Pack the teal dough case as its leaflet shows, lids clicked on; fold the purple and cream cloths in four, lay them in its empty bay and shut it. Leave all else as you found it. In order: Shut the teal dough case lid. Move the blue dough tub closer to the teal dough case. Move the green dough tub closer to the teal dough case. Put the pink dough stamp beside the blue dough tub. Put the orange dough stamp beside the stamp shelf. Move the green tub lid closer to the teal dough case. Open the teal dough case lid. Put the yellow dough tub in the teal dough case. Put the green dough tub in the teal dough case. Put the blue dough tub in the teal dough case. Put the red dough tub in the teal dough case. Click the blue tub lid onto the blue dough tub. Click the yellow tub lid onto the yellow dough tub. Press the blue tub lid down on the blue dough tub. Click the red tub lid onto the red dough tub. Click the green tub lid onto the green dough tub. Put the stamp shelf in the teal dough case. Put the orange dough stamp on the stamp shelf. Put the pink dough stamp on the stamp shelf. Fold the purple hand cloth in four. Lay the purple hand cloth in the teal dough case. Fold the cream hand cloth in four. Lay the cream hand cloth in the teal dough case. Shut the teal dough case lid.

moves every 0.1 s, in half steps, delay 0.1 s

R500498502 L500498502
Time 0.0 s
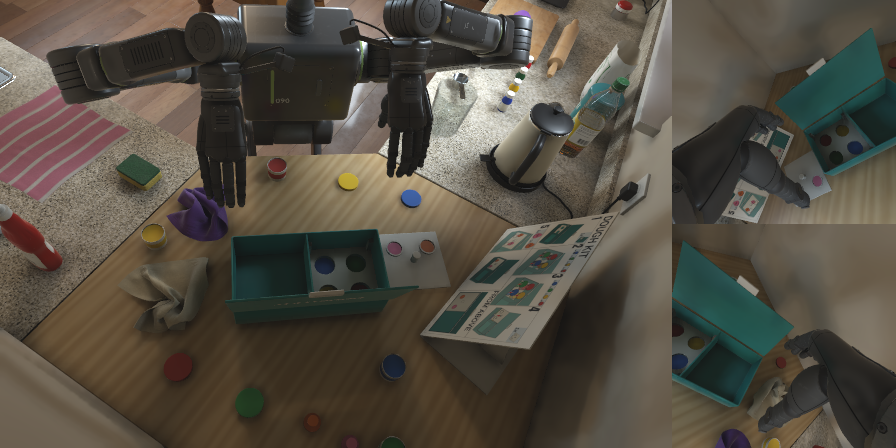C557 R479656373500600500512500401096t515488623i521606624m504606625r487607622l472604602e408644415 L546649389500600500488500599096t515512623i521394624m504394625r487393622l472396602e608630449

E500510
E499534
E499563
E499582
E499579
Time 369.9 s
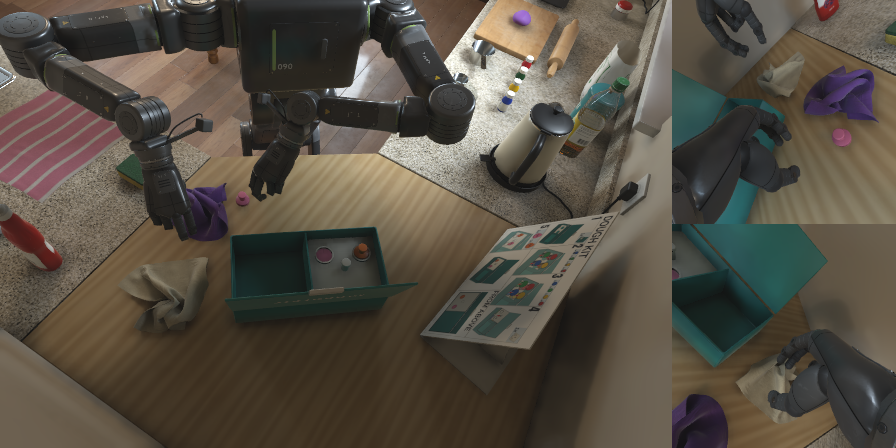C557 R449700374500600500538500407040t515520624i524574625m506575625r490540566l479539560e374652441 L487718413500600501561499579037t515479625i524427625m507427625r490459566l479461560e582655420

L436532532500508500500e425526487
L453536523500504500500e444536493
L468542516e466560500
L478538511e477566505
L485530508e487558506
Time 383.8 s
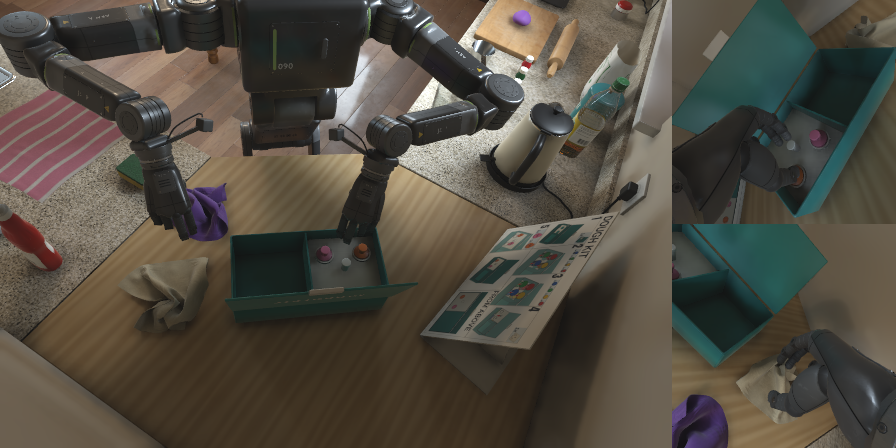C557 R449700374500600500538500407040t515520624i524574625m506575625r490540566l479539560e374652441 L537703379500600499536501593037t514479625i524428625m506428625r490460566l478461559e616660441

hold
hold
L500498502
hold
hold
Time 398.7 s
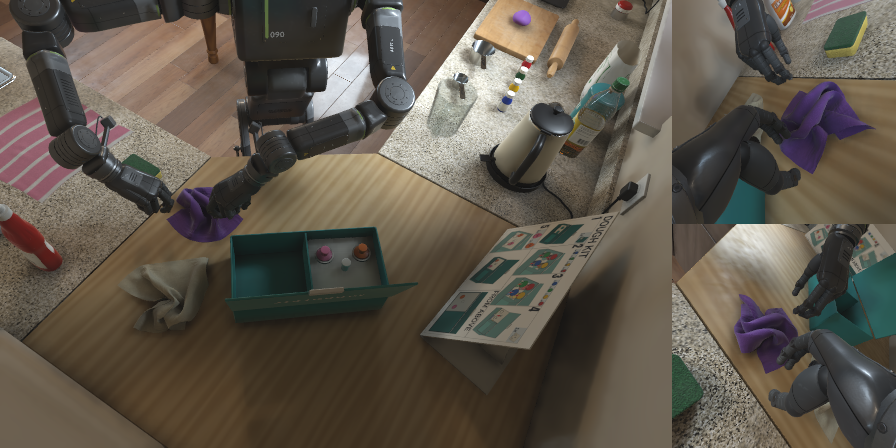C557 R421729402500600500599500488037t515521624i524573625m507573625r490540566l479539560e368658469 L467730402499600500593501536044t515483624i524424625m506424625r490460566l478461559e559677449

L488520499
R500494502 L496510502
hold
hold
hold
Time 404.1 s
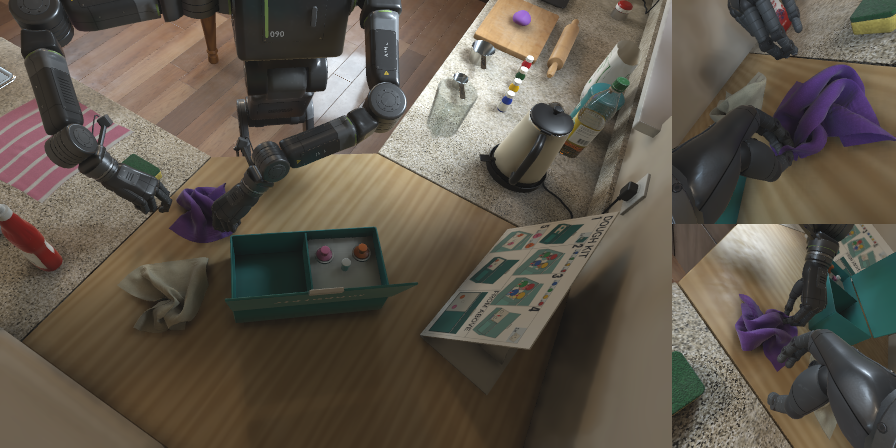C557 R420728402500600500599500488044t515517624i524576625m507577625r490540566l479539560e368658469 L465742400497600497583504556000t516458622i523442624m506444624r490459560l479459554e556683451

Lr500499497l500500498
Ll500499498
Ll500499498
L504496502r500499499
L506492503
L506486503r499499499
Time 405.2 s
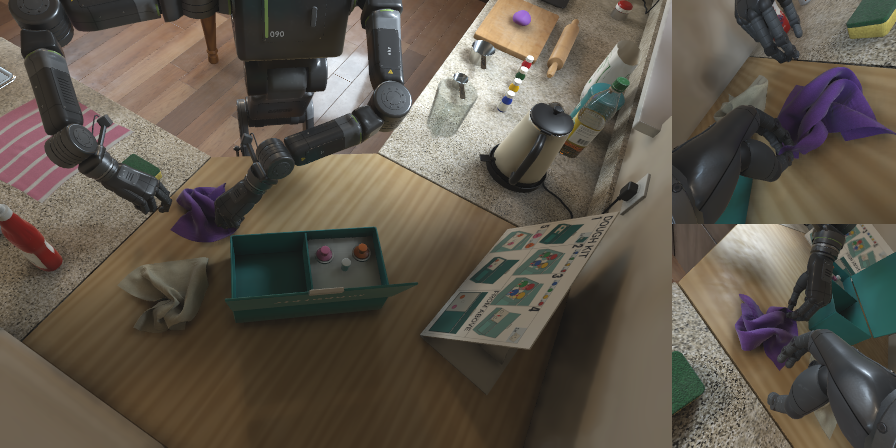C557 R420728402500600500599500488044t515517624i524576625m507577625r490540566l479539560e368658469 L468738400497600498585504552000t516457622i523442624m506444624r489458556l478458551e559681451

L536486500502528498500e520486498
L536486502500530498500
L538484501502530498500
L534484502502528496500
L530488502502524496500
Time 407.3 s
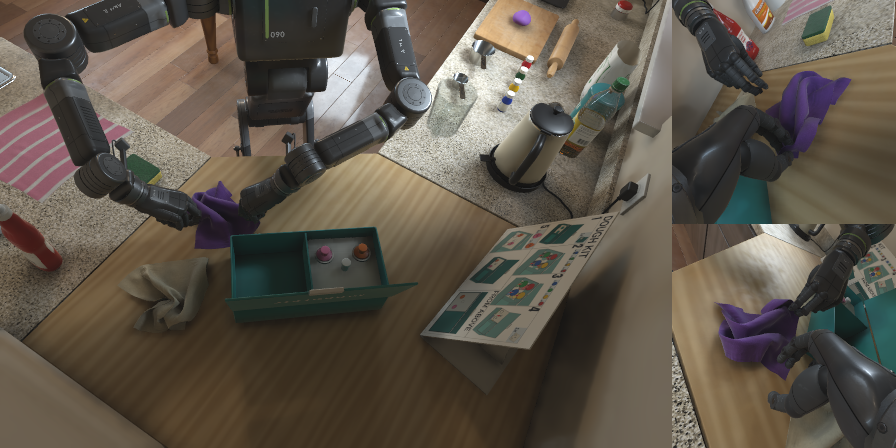C557 R439729391502600501599498512042t515519624i524575625m507576625r490540566l479539560e380660451 L483731402500600500598500521000t516457622i523442624m506444624r490457556l478458551e569678451

R547514494 L513488508
R543516497 L511488509
R534516502 L509492507
R526512503 L507494507
L505496505
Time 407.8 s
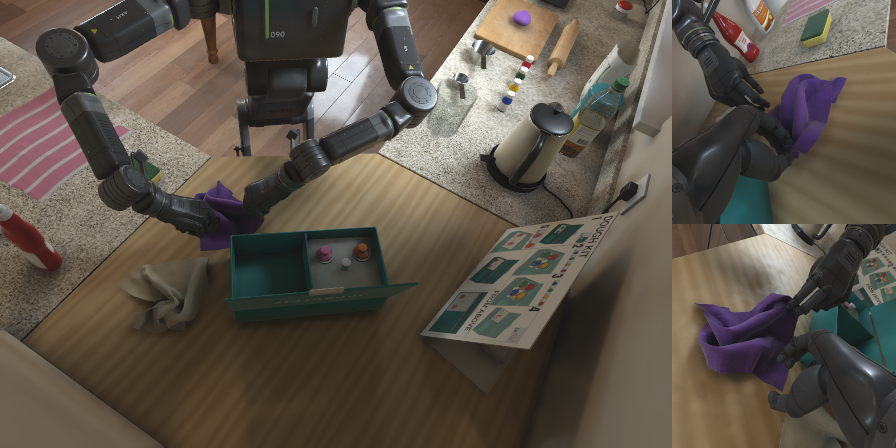C557 R449732389502600500599498516042t515519624i524575625m507576625r490540566l479539560e386662445 L486730403500600500598500521000t516457622i523442624m506444624r490457556l478458551e572677452

R506500503
hold
hold
R498486504 L503488504500496500500
R493474505t500499500i500501500e494484503 L505480507500494500500
R485456506 L507466509500490500500
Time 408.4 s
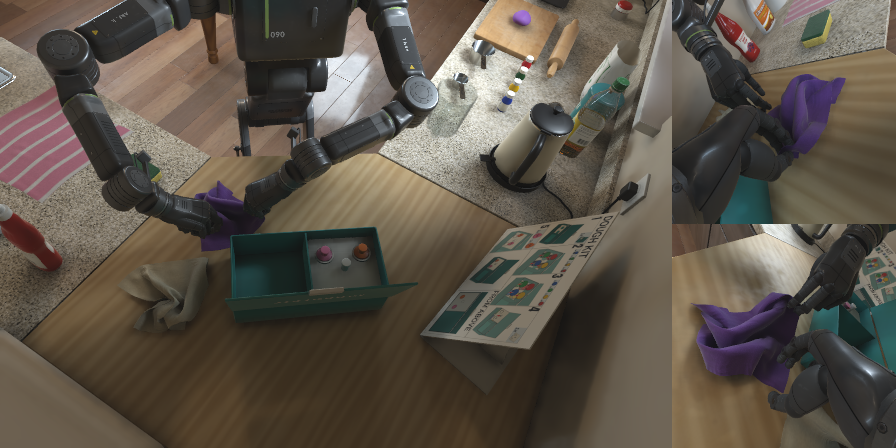C557 R449732389502600500599498516042t515519624i524575625m507576625r490540566l479539560e387663445 L486728403500600501597500522000t516457622i523442624m506444624r490457556l478458551e573677452

R481446510m500501500 L507458511500486500500
R478440511t500499500 L509450511500484500500e520464498
R482442512502500500500t500499500i500501500 L509450511500484500500
R488452513506506497500m500501500 L509450511500484500500
R496464514513514492500t500499500i500501500 L509450511500484500500
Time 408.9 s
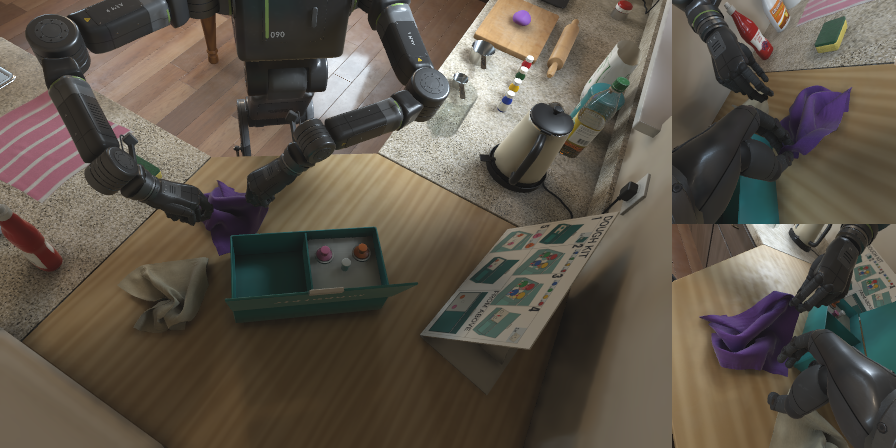C557 R445720391502600501599497516044t515517624i524576625m507577625r490540566l479539560e382658448 L488719405500600501594500533000t516457622i523442624m506444624r490457556l478458551e577670452

R503478512520520486500 L509450511500486500500
R505486511522522485500i500501500 L509452511500486500500
R507490511524524483500 L509452511500484500500
R506492513524524483500t500499500m500501500 L508452513500484500500
R508492513524524483500 L508450513500484500500
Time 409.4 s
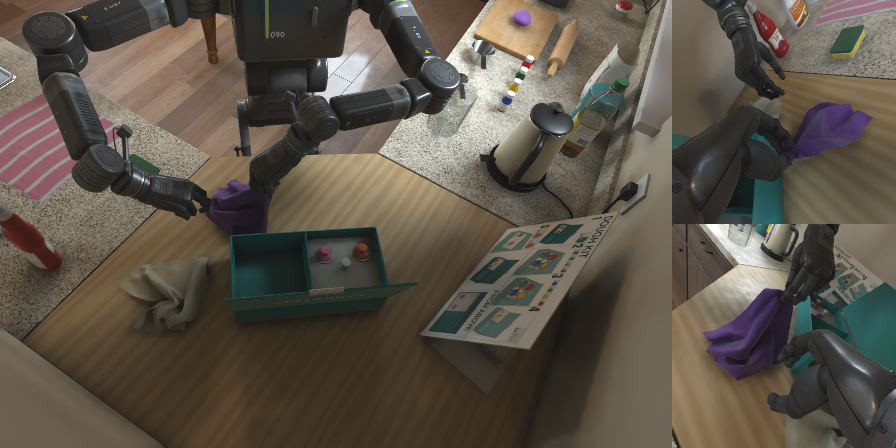C557 R446716394515598515599485498046t515517624i524578625m507577625r490540566l479539560e380658451 L489708407500600501589500545000t516457622i523442624m506444624r490457556l478458551e581664452

R510492515524524483500 L511450511500484500500
R510492515522524483500 L513452512500484500500
R510492515522524483500t501499500i500501500 L517454512500484500500e512466503
R510492515522524483500 L519454512500484500500
R510494515524524483500m500501500 L520454515500482500500
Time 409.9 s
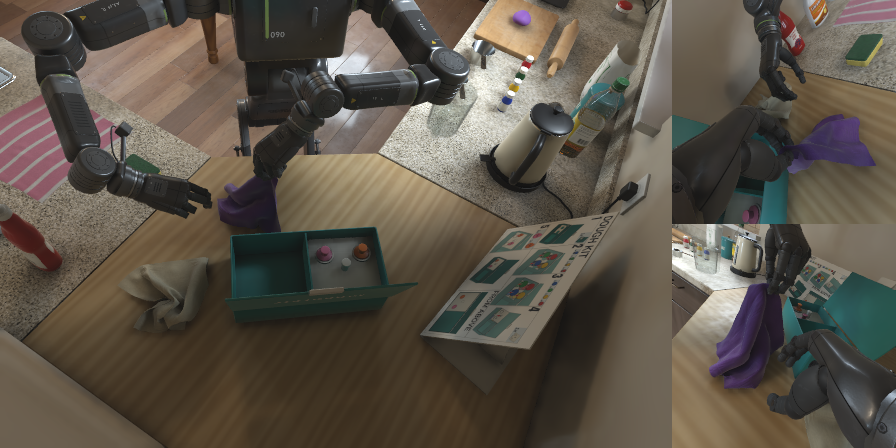C557 R448714397533590529593474475048t515516624i524578625m507578626r490540566l479539560e378660454 L492697410500600500583500556000t516457622i523442624m506444624r490457556l478458551e584657453

R510494515524524483500t500499500 L522454515500480500500
R510494515524524483500i500501500 L523456513500480500500
R510492515522524483500e485516524 L527458513500480500500
R510494517524524483500t500499500e485520526 L527458513500480500500
R510494517524524483500e484520528 L529458514500480500500
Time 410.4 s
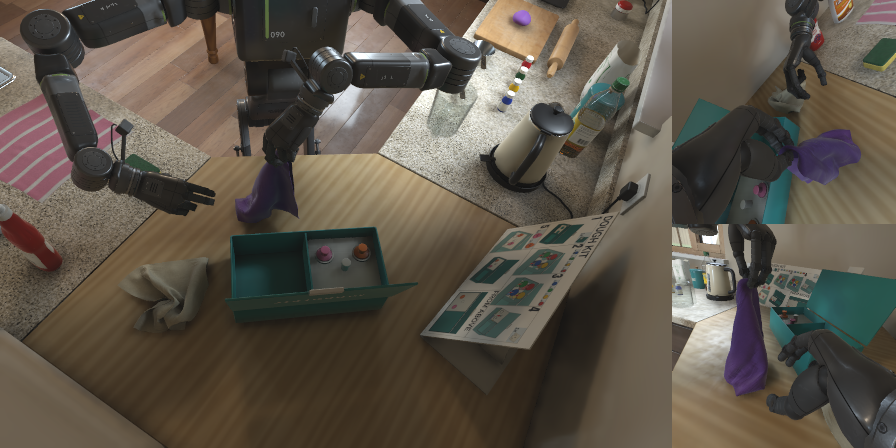C557 R451713401552577537582468452049t515515624i524579625m507579626r490540566l479539560e375663459 L497687412500600500573500569000t516457622i523442624m506444624r490457556l478458551e589650455

R510494517524524483500m500501500e484514530 L529460514500480500500
R510494515522524483500e487514527 L531462514500480500500
R510494517522524483500i500501500e486516529 L531460514500480498500
R512496518524524483500e486520533 L531460514500482498500
R512496520524524483500t500499500e485526539 L529460514500482500500
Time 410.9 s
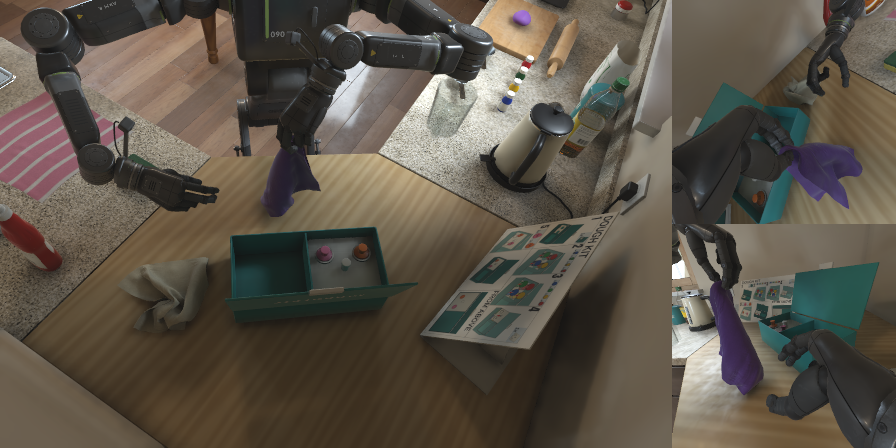C557 R454711404569561539566469431051t515514624i524580625m507580626r490540566l479539560e371667465 L504678415500600500560500580000t516457622i523442624m506444624r490457556l478458551e593644458

R510496517524524483500e487532541 L531460514500480500500
R510494517522524483500i500501500m500501500e489534541 L529460514500480500500
R512494518524524483500e488534547 L531460514500480500500
R512494520524524483500t500499500e490532545 L531460512500480500500
R512496520524524483500e492532545 L531460514500480500500
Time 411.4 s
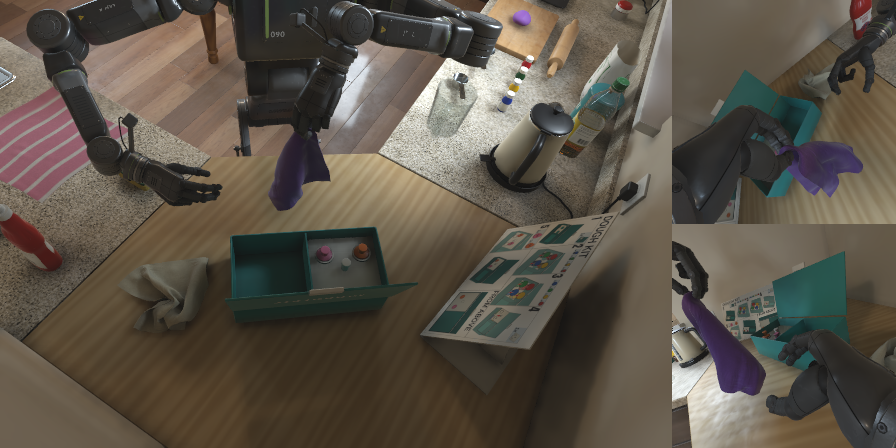C557 R456710408584543534546477414052t515513624i524581625m507581626r490540566l479539560e368673474 L510669417500600500547500588000t516457622i523442624m506444624r490457556l478458551e596638461

R512496520522524483500e494530546 L529462514500482500500
R512496520522524483500e496532546 L529462514500482500500
R510494519522524483500t500499500i500501500m500501500e496528548 L529460514500480500500
R512494520524524483500e498528546 L531460514500480498500
R512494520524524485500e499524544 L529462514500480498500
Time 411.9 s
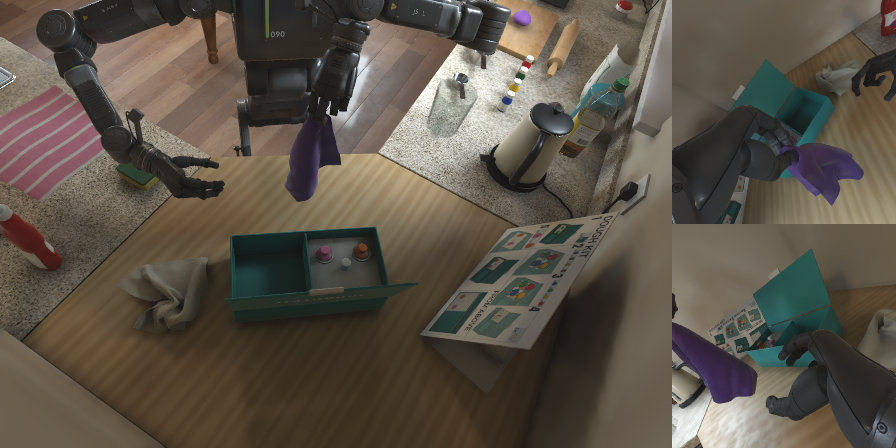C557 R459708411594525523526489404054t515512624i524581625m507581626r490540566l479539560e367681485 L517660420500600500532500595000t516457622i523442624m506444624r490457556l478458551e599632465

R510496515520520486500 L525468511500484500500
R509496511513514490500 L519476508500488500500
R505496507507508493500 L514484504
L506494501
hold
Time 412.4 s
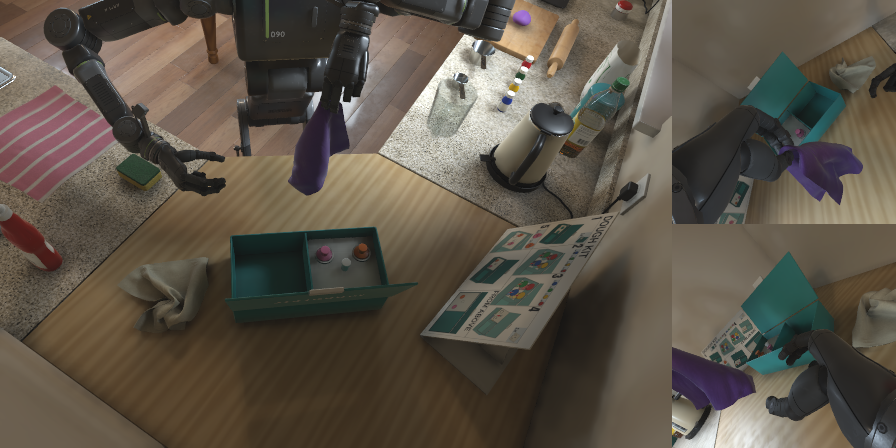C557 R461707414598514513513500401055t515512624i524582625m507582626r490540566l479539560e367685493 L521654422500600500522500598000t516457622i523442624m506444624r490457556l478458551e600628468

hold
hold
hold
hold
hold
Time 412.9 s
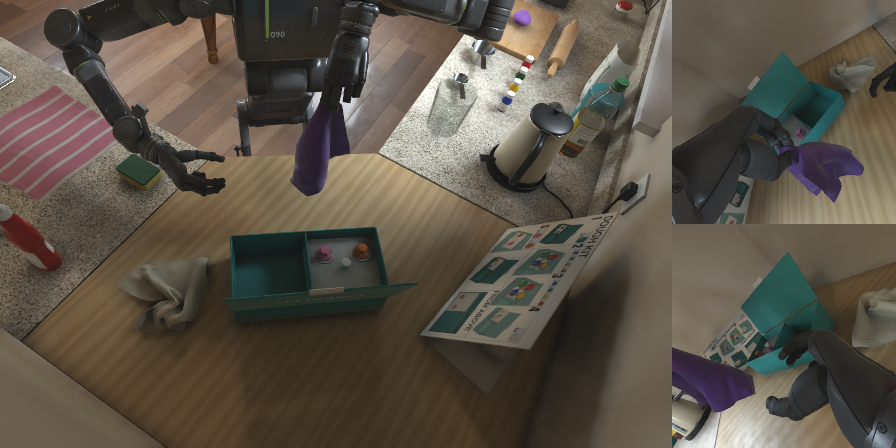C557 R461707414598514513513500401055t515512624i524582625m507582626r490540566l479539560e367685493 L521655421501600500522500597000t516457622i523442624m506444624r490457556l478458551e600628468

hold
hold
hold
hold
hold
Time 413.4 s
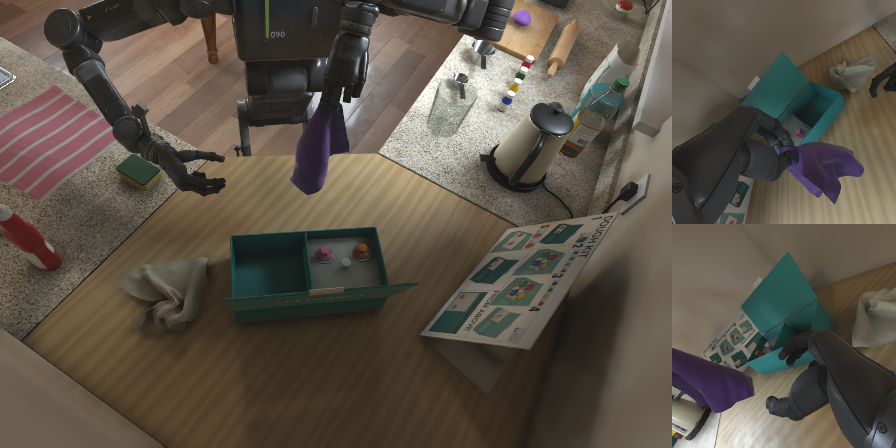C557 R461707414598514513513500401055t515512624i524582625m507582626r490540566l479539560e367685493 L521655421501600500522500597000t516457622i523442624m506444624r490457556l478458551e600628468

hold
hold
hold
hold
hold
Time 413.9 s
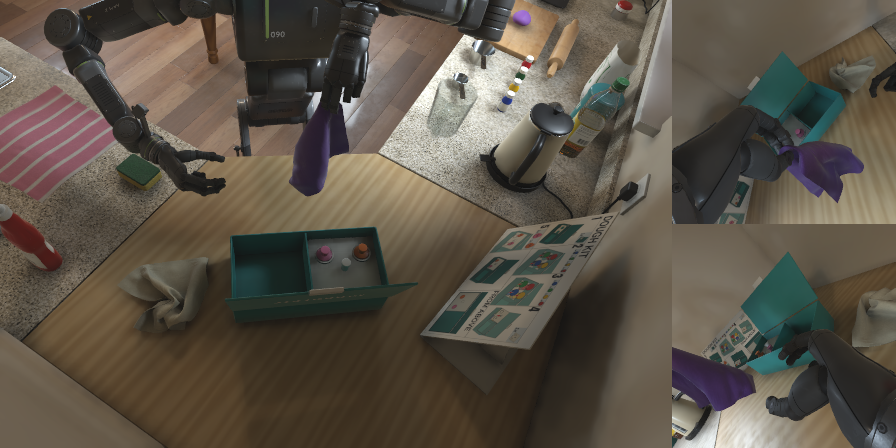C557 R461707414598514513513500401055t515512624i524582625m507582626r490540566l479539560e367685493 L521655421501600500522500597000t516457622i523442624m506444624r490457556l478458551e600628468

hold
hold
hold
hold
hold
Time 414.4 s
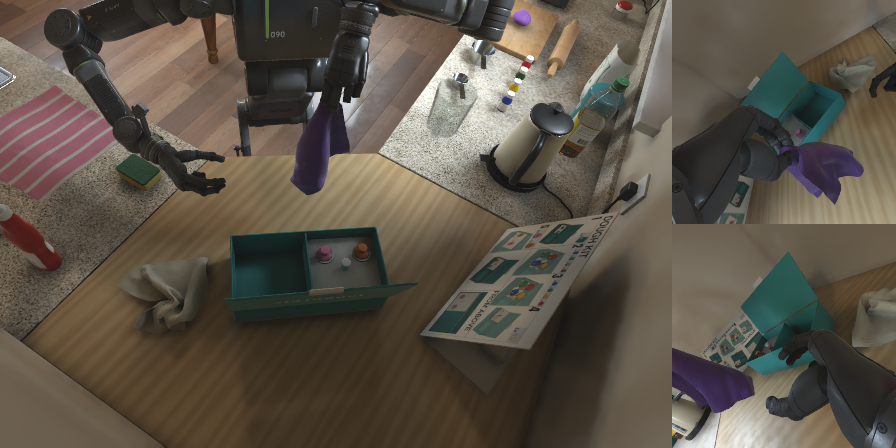C557 R461707414598514513513500401055t515512624i524582625m507582626r490540566l479539560e367685493 L521655421501600500522500597000t516457622i523442624m506444624r490457556l478458551e600628468

hold
hold
hold
hold
hold
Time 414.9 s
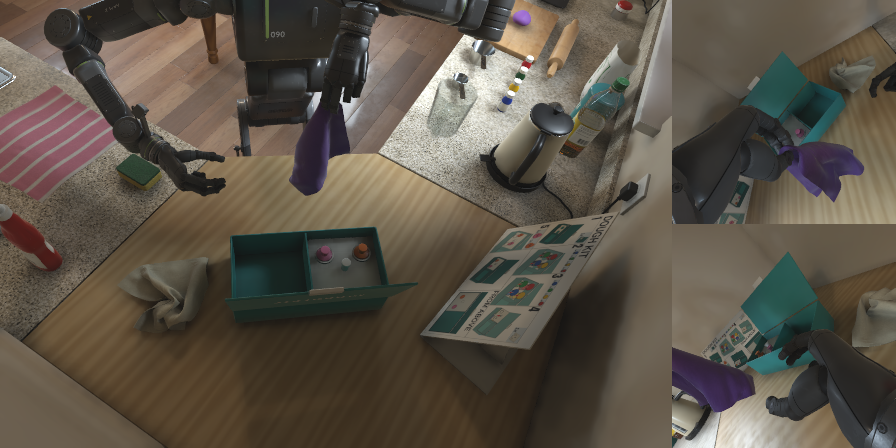C557 R461707414598514513513500401055t515512624i524582625m507582626r490540566l479539560e367685493 L521655421501600500522500597000t516457622i523442624m506444624r490457556l478458551e600628468

hold
hold
hold
hold
hold
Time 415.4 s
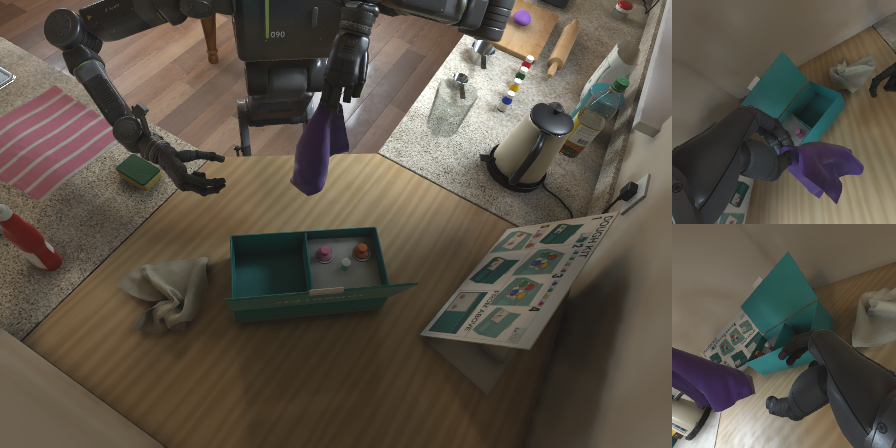C557 R461707414598514513513500401055t515512624i524582625m507582626r490540566l479539560e367685493 L521655421501600500522500597000t516457622i523442624m506444624r490457556l478458551e600628468

hold
R506496499500496500500 L502498504500506502500
R513492495502494500500t500501500i500499500m499499500e506506485 L501498506500514502500
R520488488502488498500 L503496510500526500500
R524486487502486496500 L503494512500534500500
R526484483500484496500t500506500i500498500m500497499r500500499l500500499 L502492514500538500500
R528484485500484496500t500502500m500498500r499500500l501500500e519518462 L500494514500540502500
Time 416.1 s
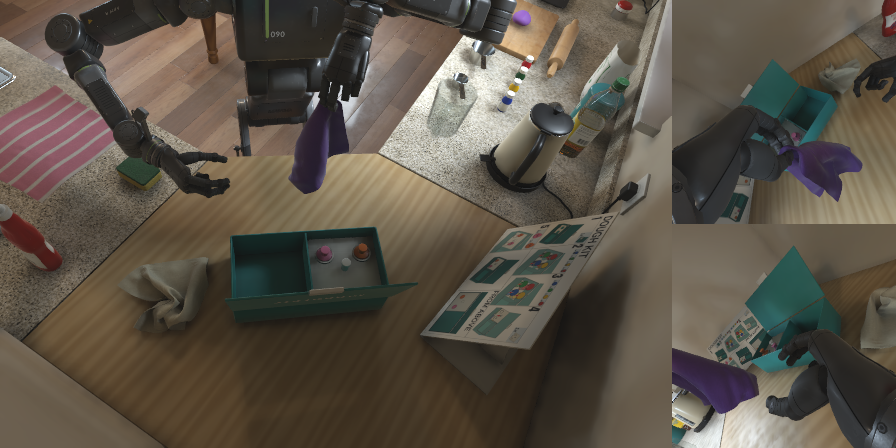C557 R464706412597513519519501402053t515513624i524581625m506581626r490540566l479539560e368686489 L521654423500600500536500593000t516457622i523442624m506444624r490457556l478458551e602630468

R528482483500482496500t500506500i500497500m500497500l500500499e523524462 L500494514500540500500
R528484485502482496500t500499500i499500500m501500500r500500501l500500501e524526465 L500494514500540500500
R528484485502482496500t500499500i500499500e527526463 L500494514500540500500
R528484485502484496500t500499500m500499500e527526463 L500492514500540502500i498511496
R528482485502484496500i500499500e529526463 L500492516500540502500
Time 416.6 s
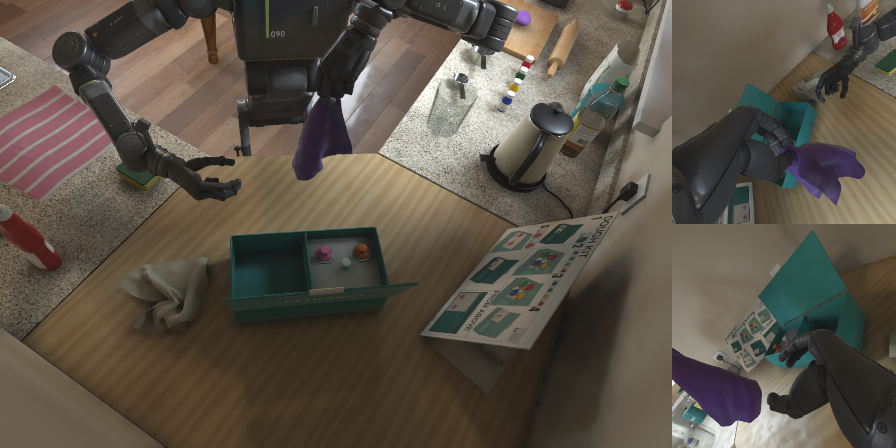C557 R470702409594509533533501406048t515516624i523579625m507578625r490540566l479539560e373692480 L520653426500600500564500577000t516457622i523442624m506444624r490457556l478458551e605634469

R528482485502484496500t500501500i500498500 L500492516500540500500
R528482485500482496500t500505500i500497500m500498500r500500499l500500499 L500494516500540500500
R528484485500482496500t500502500i500498500 L500494516502540500500t503479490e498508496
R528484487500482496500t500506500i500497500m500497500 L502494516502540500500e497512494
R529484489502484496500t500499500i501500500m500500501 L502492516500540500500e493510491
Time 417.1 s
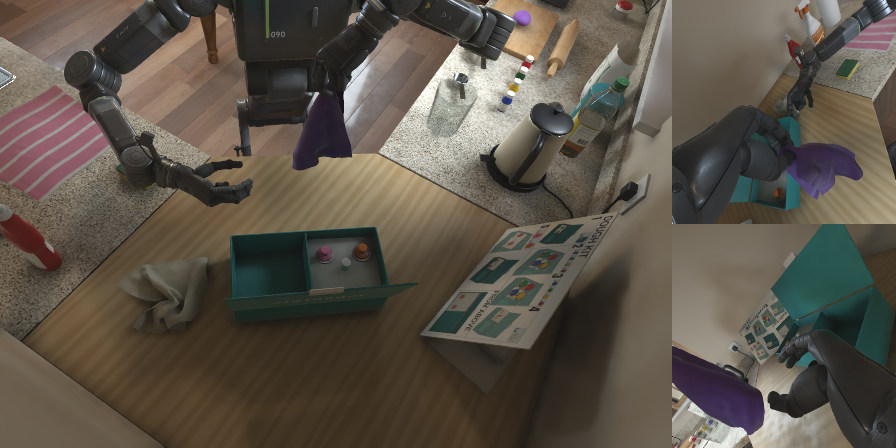C557 R476699405589505546546501411042t515519624i524576625m506576625r490540566l479539559e381697470 L520652429500600500585500552000t516457622i523442624m506444624r490457556l478458551e605638468

R529486489502484496500t500499500i500499500m500499500r500500501 L500494516500540500500m500511495
R531486492502484496500t500499500 L500492516500540500500
R531488492500482496500 L500494516500540500500m499511495
R533486494500482496500 L500494516500540500500
R535488496500482498500t500505500i500498500m500497500r500500499 L500494516500538500500
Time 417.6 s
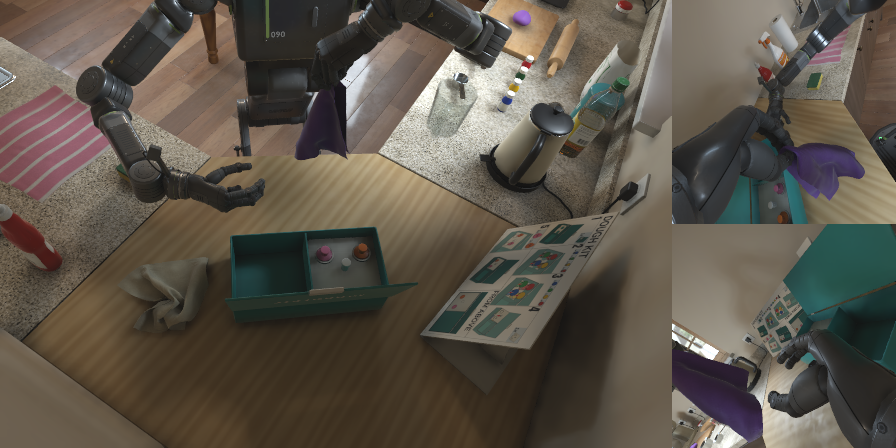C557 R482696403581501558558501419040t515519624i524574625m506574625r490540566l478539559e389699461 L520651432500600500598500522000t516458622i523443624m507445624r490457556l478458551e603641465

R536488498500482500500t500501500i500499500m500499500 L500492516500538500500
R536490500500482500500t500506499i500497499m500497499 L500494516500540500500
R538490501500484500500t500501500i500500501m500499500 L500494516500540500500
R538492503500484500500t500499500i500500501m500500501 L500494516500540500500
R540492503500482500500i500499500r500500501 L498492516500540500500e478498485
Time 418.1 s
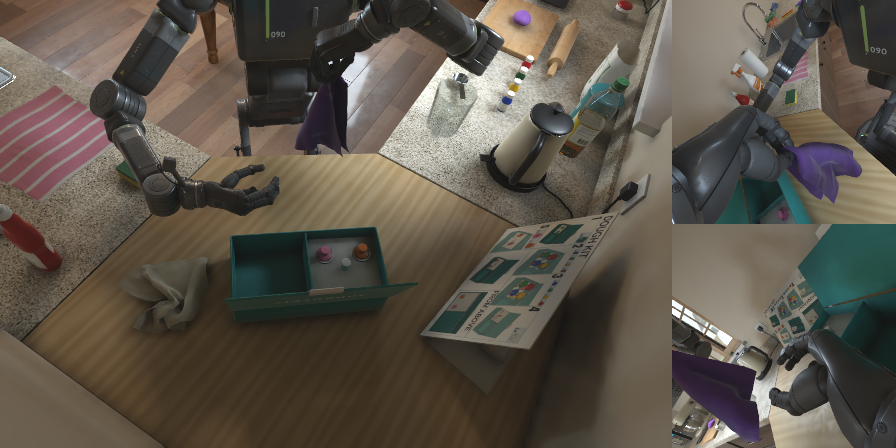C557 R490694402572500570570500428033t515524624i524572625m506572625r490540566l478539559e398700453 L519650435500600500599500489000t516457622i523443624m506445624r490457556l478458551e599643462

R540494505500482500500t500499500i500499499 L498492518500540500500
R540494505500482500500m500499499 L500492516500540500500
R539494507498482502500 L500494516500540500500
R539492507498482502500t500501500i500499500m500498499 L500494516500540500500
R539492507498482500500t500505499m500497499r500500499 L498494516500540500500
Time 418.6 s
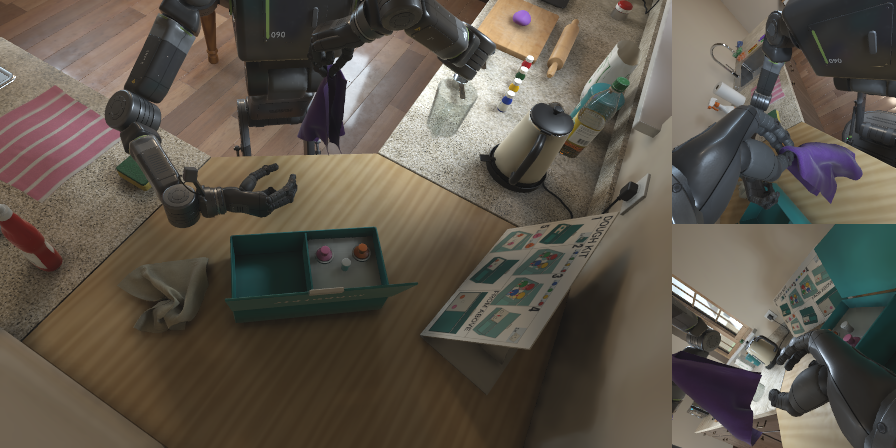C557 R498693403561500579579500439035t515522624i524572625m506571625r490540566l478539559e409700445 L519648438500600500591500458000t516457622i523443624m506445624r490457556l478458551e593644458

R538494505500484500500t500501500m500499500 L500494516502538500500
R534496504500486500500t500503500i500499500m500499500 L498494514500532500500e477490489
R526496505500490500500t501509498i500496499m500497499r500500498l500500498 L501494512500524500500e490488497
R515496506500494500500t500501500i500500501m500500501r500500501l501500500 L501496508500514498500e494486499
Rt500496501i500501501m500502501r500500501 L501498506
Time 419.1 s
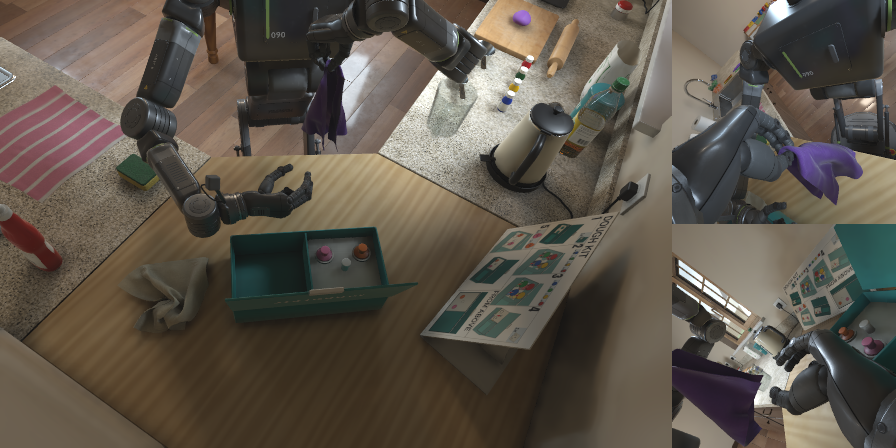C557 R506692404550500586586500450027t515527624i524569625m506569624r490540565l478539559e419699440 L519647441500600500575500434000t516457622i523443624m506445624r490457556l478458551e588643455

hold
Rm500501500l500500501
Rt500499500
hold
hold
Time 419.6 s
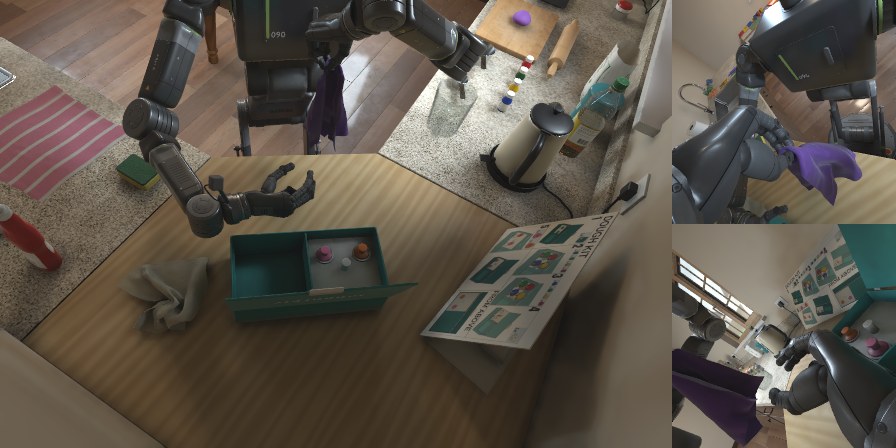C557 R507692404550500587587500450032t515523625i524570626m506570625r490540566l479539560e420699439 L519647441501600501574500432000t516457622i523443624m506445624r490457556l478458551e587642455

R500498502
hold
L502498502498500502500
hold
hold
